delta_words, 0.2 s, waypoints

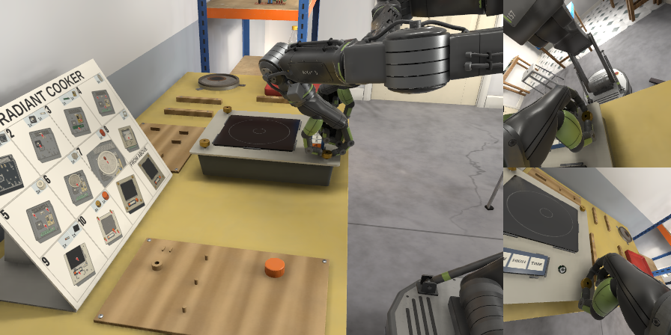R 200 441 1074, 1 100 0, -80 0 60, 8, tips 17 30 106, 18 62 109, 6 45 64, -10 42 57, -22 41 52. L 157 439 865, -1 100 -2, -100 -1 -5, 9, tips 17 -30 105, 18 -63 108, 7 -45 65, -10 -42 57, -22 -41 52. Base. Camera 506, 0 47 88, 100 0 0

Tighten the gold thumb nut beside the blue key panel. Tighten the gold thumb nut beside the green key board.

R left 1 up 2 away 1 ccw 13 open 8t500493500i500507499m500500501r500499501l500500501 L left 1 up 3 near 1 ccw 13 open 7t500506501i500494499m500500501r500501500l500500500 B500500500
